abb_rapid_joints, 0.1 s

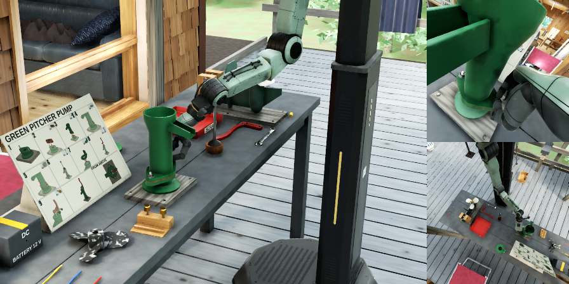R joints -68 7 75 -30 -54 74, 343 489 859, -4 24 -97, 98 19 0, 0, tips 22 41 129, 25 68 131, 8 53 85, -13 49 76. Torso joints 843. Base. Camera -607 2273 1761, 38 -84 -38, -91 -41 1
MoveAbsJ [-68.4,7.3,75.0,-30.1,-53.9,73.9], vmax, fine, tool0;
g_MoveTo 0.0;
Set_thumb [22.1,41.1,128.9];
Set_index [24.6,67.9,130.8];
Set_middle [8.2,52.6,84.7];
Set_ring [-13.5,48.7,75.9];
Set_torso [842.9];
Set_base [0.0,0.0,0.0];

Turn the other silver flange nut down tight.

MoveAbsJ [-68.4,7.5,74.2,-30.3,-53.5,74.2], vmax, fine, tool0;
g_MoveTo 0.4;
Set_thumb [23.1,49.1,124.9];
Set_index [25.6,60.9,127.7];
Set_middle [8.2,52.6,81.7];
Set_ring [-13.5,49.6,72.9];
Set_base [-0.1,0.0,0.0];
